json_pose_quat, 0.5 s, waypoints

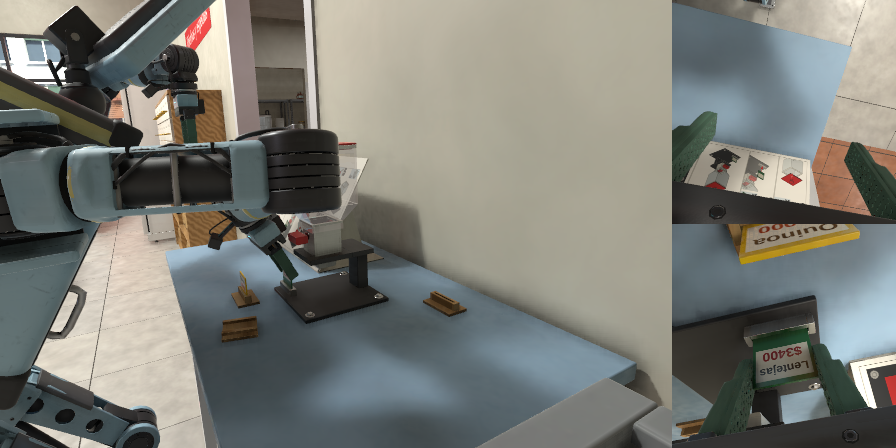R 448 -95 58, 47 0 -88, -1 100 0, 49. L 333 275 315, 0 0 -100, 0 100 0, 110. Base. Camera 207 -829 338, 43 87 -24, 89 -45 -4
{"right": {"position": [0.448, -0.095, 0.058], "rotation": [0.240, -0.005, 0.971, 0.000], "gripper": 0.049}, "left": {"position": [0.333, 0.275, 0.315], "rotation": [0.000, 0.000, 1.000, 0.000], "gripper": 0.110}, "base": [0.000, 0.000, 0.000]}

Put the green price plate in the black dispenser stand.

{"right": {"position": [0.448, -0.095, 0.047], "rotation": [0.244, -0.004, 0.970, 0.002], "gripper": 0.039}}
